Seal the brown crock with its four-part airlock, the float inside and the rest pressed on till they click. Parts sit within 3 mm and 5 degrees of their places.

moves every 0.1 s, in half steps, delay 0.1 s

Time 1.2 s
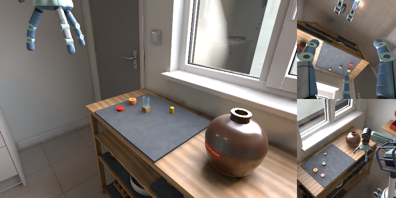C525 R438521377500600500437500577142t500418647i571541647m429541647e408484300

hold
B504499500
B513498501
B526496502
B540494503
B550493503
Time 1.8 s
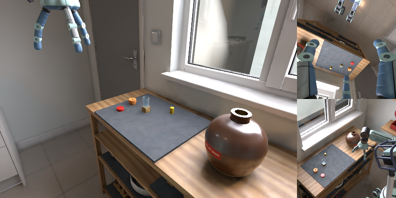C525 R444521380500600500436500577142t500418647i571541647m429541647e413484303

B557492504
B561491504
B561490504
B559491504
B554492504
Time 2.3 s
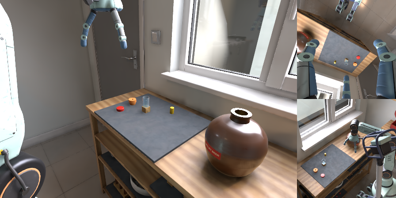C525 R471521398500600500435500576142t500418647i571541647m429541647e439484319

B545493503
B534495502
B522497501
B510499501
hold
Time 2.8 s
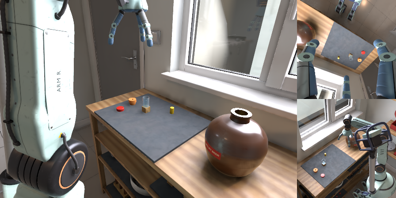C525 R488521409499600500435500576142t500418647i571541647m429541647e458484331

hold
hold
hold
hold
hold
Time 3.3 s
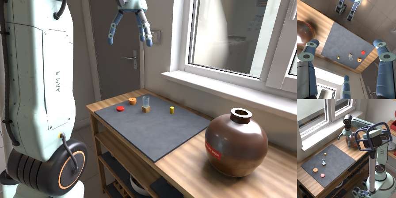C525 R487521409500600500435500576142t500418647i571541647m429541647e458484331

hold
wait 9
R498502516t500511500i491495500m509495500
R495506537t500512500i490494500m510494500
R490522564t500510499i491495499m509495499
R486536580t500507499i491495499m509495499
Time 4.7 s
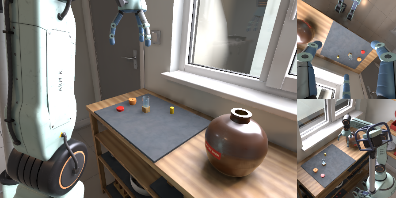C525 R487522412500600500434500576129t500427647i563536647m437536647e460485335

R485546591t500506500i490494500m510494500
R486552595t500506500i489494500m511494500
R485556593t500506500i489494500m511494500
R485558593t500507500i490494500m510494500
R485560589t500508500i496497500m504497500
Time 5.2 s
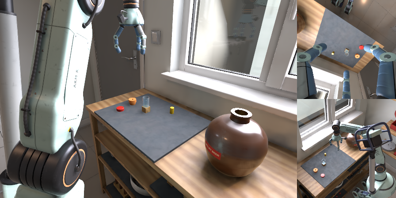C525 R483534436500600499435501576099t500438646i548528647m452528647e464490355

R485564587t500508500i496497500m504498500
R486566584t500509500
R486568584t500501500i494497499m506497499
R486572582t500515498i477487495m523487495
R488574580t500506500i493497500m506496500
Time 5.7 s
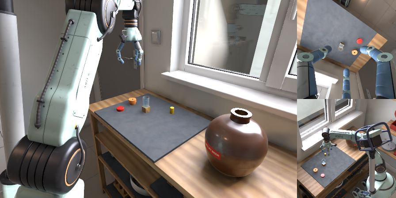C525 R479551460500600499435501576080t500449647i541523646m459524646e465502376

R489578576t500501500i506504501m494503501
R489580572
R488584568
R490588564m497502500
R491592558
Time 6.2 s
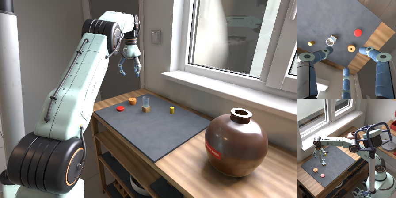C525 R476573481500600499435501576076t500453646i539523646m461522646e464520396

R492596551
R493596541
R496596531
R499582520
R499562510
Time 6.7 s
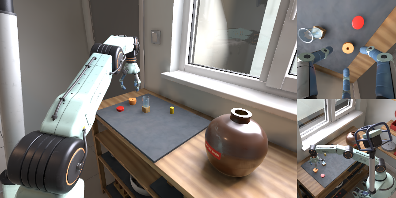C525 R475599493500600499435500576077t500453646i540523646m460523646e463539408

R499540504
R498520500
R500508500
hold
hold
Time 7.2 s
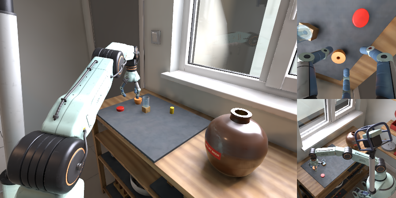C525 R474609495500600500435500576077t500453646i540523646m460523646e463542409

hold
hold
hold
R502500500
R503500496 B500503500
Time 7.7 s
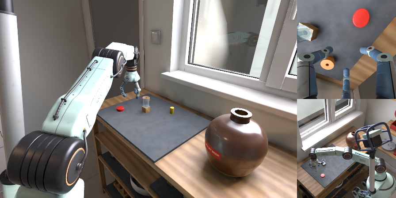C525 R474609495500600500435500576077t500453646i540523646m460523646e463541409

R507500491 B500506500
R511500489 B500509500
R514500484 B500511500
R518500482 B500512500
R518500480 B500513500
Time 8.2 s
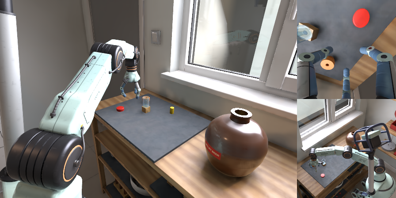C525 R475609495500600500435500576077t500453646i540523646m460523646e463537409

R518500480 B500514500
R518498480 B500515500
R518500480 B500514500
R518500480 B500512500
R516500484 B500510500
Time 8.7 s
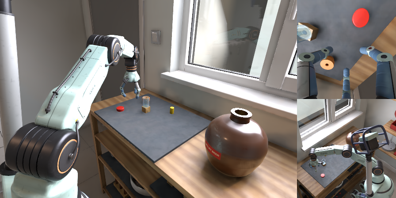C525 R474609495500600500435500576077t500453646i540523646m460523646e460530411

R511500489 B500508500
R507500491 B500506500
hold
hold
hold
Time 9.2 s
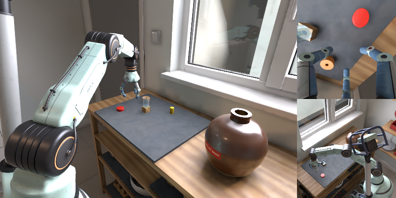C525 R474609495500600500435500576077t500453646i540523646m460523646e459528412

hold
hold
R513500504502500498500t500492500i508504500m493504500
R528500511503500496500t500491500m492505500
R542500517505500495500
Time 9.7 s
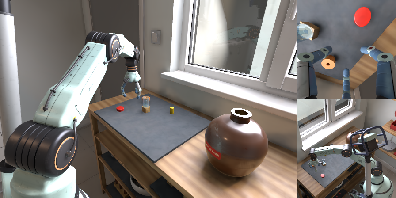C525 R476609495501600501435500576086t500449646i544525646m456525646e460528412

R549502520505500495500
R540502517505500493500
R528500513505500493500
R515500506505500495500
R506500503503500496500
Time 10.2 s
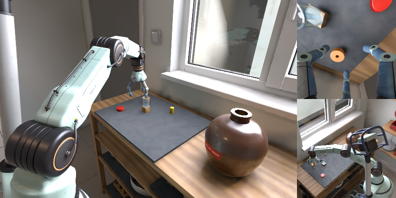C525 R486609500506600505435500576095t500444646i548527646m452528646e463532413

hold
R500500500
R502500500
hold
hold
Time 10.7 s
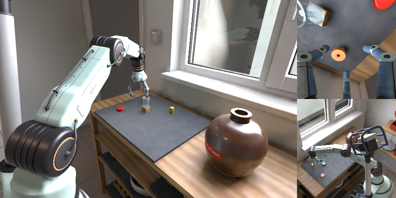C525 R487609500507600506435500576095t500444646i548527646m452528646e463531413

hold
R504500501t500506500i495497500m505497500
R512502502
R521504503t500505500m505497500
R525506505t500505500i495498500m504497500
R525508505t500505500i496498500m504497500
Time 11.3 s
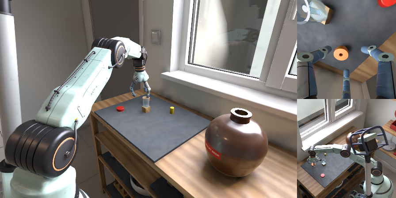C525 R490610500507600506435500576084t500450646i543525646m457525646e464533413

R523510503t500505500i496498500m504497500
R517514504t500505500i496497500m504498500
R510516503t500505500i496497500m504498500
R506518501t500505500i496498500m504498500
R502518502t500504500i496498500m504498500
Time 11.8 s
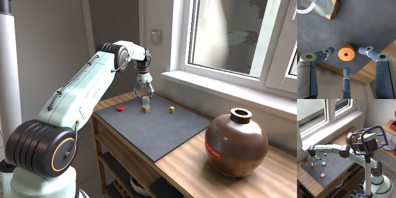C525 R495613501507600506435500576069t500459646i537521646m463521646e466538415

R500516500t500504500i496498500m504498500
R500512500t500504500i496498500m504498500
R500508500t500504500i496498500m504498500
Rt500504500i496498500m504498500
R500502500t500504500i496498500m504498500
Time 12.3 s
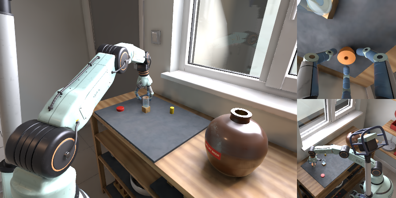C525 R495617501507600506435500576056t500465646i531518646m468518646e466539415

Rt500504500i496498500m504498500
Rt500504500i496498500m504498500
Rt500504500i496497500m504498500
Rt500504500i496497500m504498500
Rt500501500i499499500m500499500
Rt500510497i487493495m513492495
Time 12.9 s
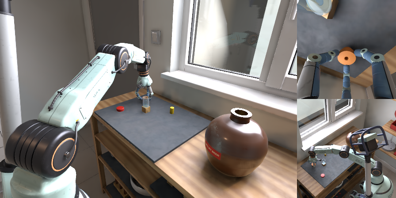C525 R495617501507600506435500576045t500471647i526515647m473516647e466539415

Rt500520491i475486487m525485487
R500496500t500527487i468481480m532481480
R502480498
R503460496t500525488m530482482
R510436485
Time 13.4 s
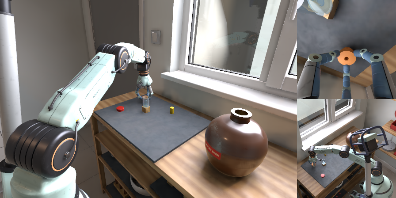C525 R495615501507600506435500576040t500473646i525514646m476515645e466538415

R519418471
R530412454
R537416443
R542422434500500500500
R547430428
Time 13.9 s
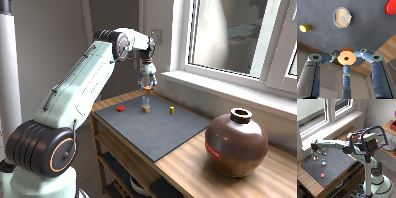C525 R501594492507600507435500576040t500473646i525514646m476515645e468524406

R549434423
R551440421
R553446421
R554448417
R556450414
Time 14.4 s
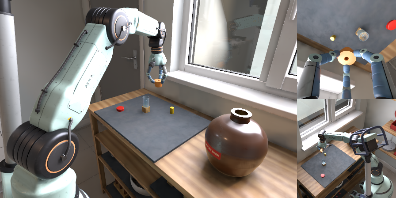C525 R514577471507599507434499576040t500473646i525514646m476515645e471509389

R556454414
R556456414
R556458414
R556462414
R556464414
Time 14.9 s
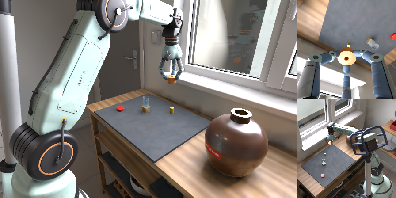C525 R529565447507599507435499576040t500473646i525514646m476515645e471499374

R558464412
R557466410
R559468410498500498500
R559472410
R559474410i468483481
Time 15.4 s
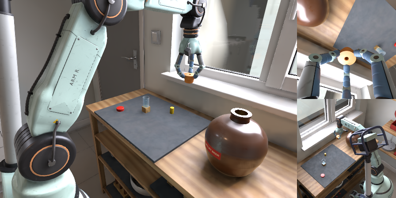C525 R544556423507599507434499575040t500473646i525514646m476515645e472496364

R559474410
R559476408
R559480408
R559484408
R559488410
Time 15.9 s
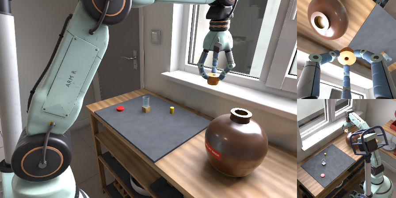C525 R560549398507599507434499575040t500473646i525515646m476515645e477496358

R559494410
R556502414
R542516434
R527526458
R512522480
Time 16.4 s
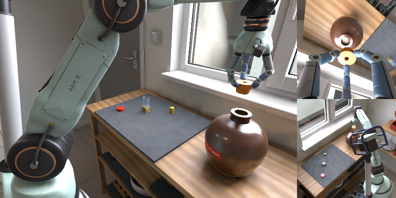C525 R575549375507599507434499575040t500473646i525515646m476515645e486500353

R503514496
R500508500
hold
hold
hold
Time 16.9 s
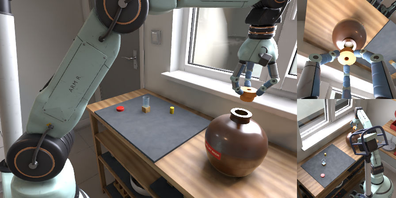C525 R576552373508599507434500575040t500473646i525515646m476515645e487500352

hold
R497516504
R495536509
R497548508
R499550504
R500542500
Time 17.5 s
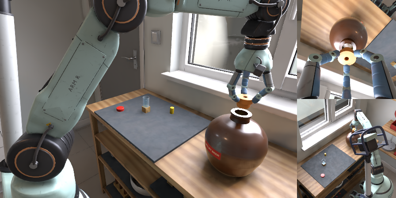C525 R576560374508599507434500575040t500473646i525515646m476515645e486499352

R500532500
R500526500
R500526500
R500524500
R500522500
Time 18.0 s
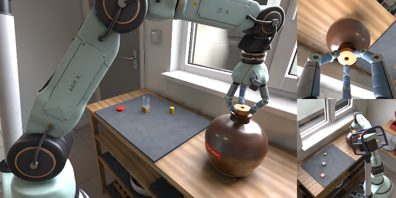C525 R576569374508599507434500575040t500473646i524515646m476515645e486500353

R500528500
R500534500
R500532500i470482483m531482482
R502528500
R502516500
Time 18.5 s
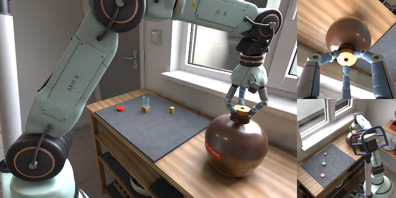C525 R575570374509599507434501575040t500473645i523514644m474514645e486499353

R502504500
R502498500
R502494500
R500494500
hold
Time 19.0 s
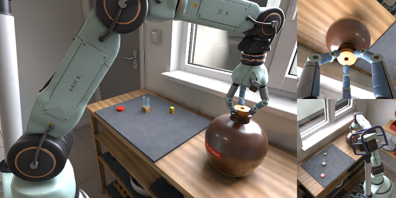C525 R576569374507600507434500576040t500473645i524514645m475514645e486500353

hold
Rt500513495i483490493m517490493
Rt500501500i499500500m501500500
Rt500498500i502501500m498501500
Rt500496500i503502500m497502500
Rt500489500i509505500m491505500
Rt500487500i511506500m489506500
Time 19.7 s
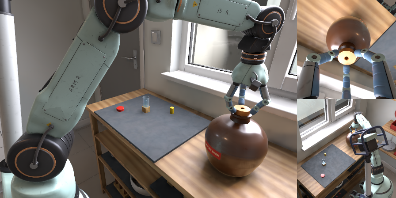C525 R576569374508599507434500576048t500469646i527516646m472516646e486500353

Rt500491500m493504500
Ri504502500
hold
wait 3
R500482502
R495464509498500502500
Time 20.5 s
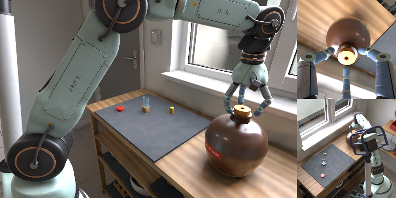C525 R576569374508599507434500576069t500458646i537522646m464521646e486500353

R474460532
R451468559498500502500
R435480577
R432490581498500502500
R432500583
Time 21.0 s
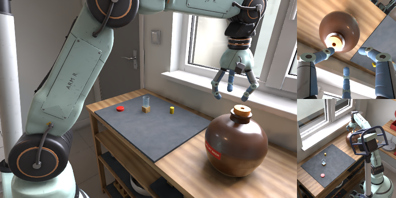C525 R566560385507600505435500576069t500458646i537521646m464521646e480497355

R430506585
R430508583500500502500
R430510583499500504500
R430514583
R430516585
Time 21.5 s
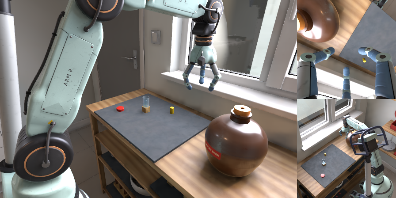C525 R548562408505600503435501576069t500458646i537521646m464521646e471494360

R430518583500500502500
R432522583500498504500
R434524581500498504500
R434526581
R432530581500500502500
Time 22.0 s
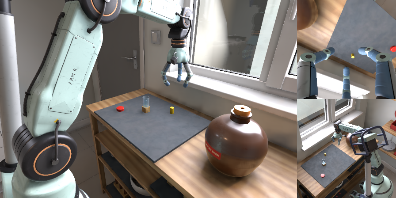C525 R529567431503600502434501575069t500458646i537521646m464521646e468495366

R431532579498500502500
R433536579
R435538579500500504500
R437544576
R439552574500500502500
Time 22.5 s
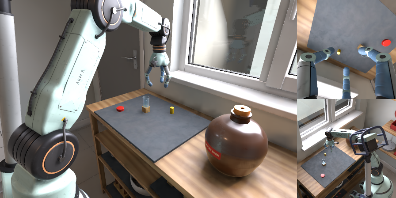C525 R511576453502600501434501575069t500458646i537521646m464521646e468500378

R444562566500500502500
R451566559500500502500
R467560538500500502500
R481552523
R493534509
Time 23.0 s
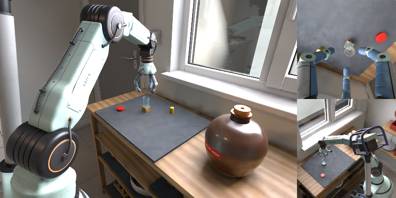C525 R497592470500600499434501575069t500458646i537521646m464521646e467509392

R498518502
R500508500
hold
hold
R500500500
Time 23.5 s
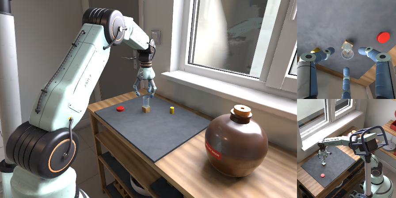C525 R496597471500600500434500575069t500458646i537521646m464521646e467510393

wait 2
R498508500t500504501i496498501m504498501
R496516502
R497524504t500505500i496497500m504498500
R499530504t500506500i496497500m505497500
R498532502t500506500i496497500m505497500
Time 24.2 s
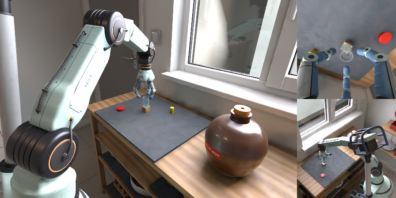C525 R496601472500600500434500575060t500462647i533519647m467519647e467511394

R498530500t500505500i496498500m504497500
R500526500t500506500i495498500m505497500
R500518500t500505500i495498500m505497500
R500510500t500505500i496497500m505498500
R500506500t500505500i496497500m505497500
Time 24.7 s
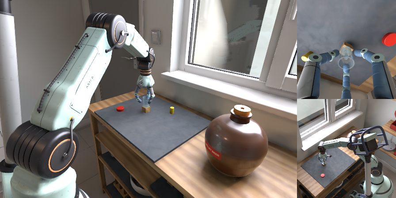C525 R496608472500600500434500575043t500472647i526516647m475514647e468513396

Rt500505500i496497500m505497500
Rt500501500i496498500m505497500
Ri495498500m501500500
Rt500507497i493496497m507496496
Rt500518492i482489490m520489489
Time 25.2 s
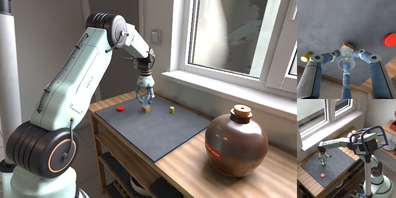C525 R496608472500600500434500575035t500474647i522513647m478513647e468513396

Rt500522491i477487487m525486486
R500498500t500520491m523486487
R500484500
R500466500i478486487
R500454500
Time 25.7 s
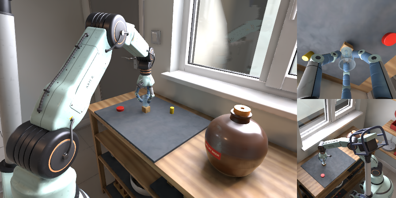C525 R496606472500600500434500575032t500477646i521513646m480512646e468513396

R502446498
R511432489
R521418477
R531416462
R542420450t500520491i477485486m524485486
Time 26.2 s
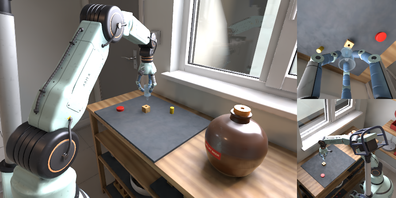C525 R499588468500600500434500575032t500477646i521513646m480512646e467508390

R551426441t500523489i474483483m527484483
R554432435t500525487i471481481m530482481
R558438432t500527486i470481479m531482479
R560444430t500524488i473482482m528483482
R561450428t500526486i470481479m530482479
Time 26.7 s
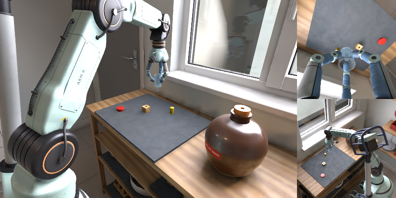C525 R513569451500600501434499575031t500477646i521512646m480511646e468500378

R563454426
R565456425
R565458423
R565460423
R565464423
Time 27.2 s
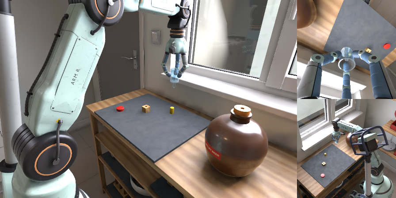C525 R530557430500600501434499575031t500477646i521512646m480511646e470496368

R567466421
R567468421
R569470421
R569472421
R566474419
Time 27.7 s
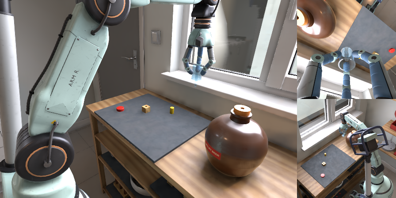C525 R548548408500600501434499575031t500477646i521512646m480511646e475496362

R568478419
R568480419
R568484419
R567490421
R563496426i470480479m530482480
